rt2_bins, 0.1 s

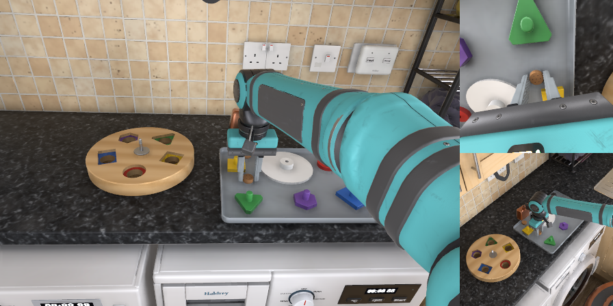R 644 94 21, 0 0 -100, 0 100 0, 28. Camera 49 201 476, 83 -8 -55, -7 -100 5

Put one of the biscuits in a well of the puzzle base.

0 128 128 128 128 128 128 197
